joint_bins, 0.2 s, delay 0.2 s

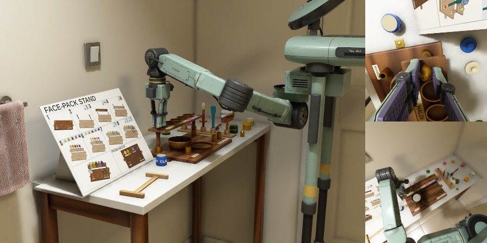R joints -79 107 73 91 72 106 84, 665 258 937, 0 0 -100, 98 -19 0, 19. Torso joints 544. Base. Camera -208 1742 1324, 45 -87 -22, -89 -46 0

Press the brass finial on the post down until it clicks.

128 129 127 127 127 129 128 20 128 128 128 128
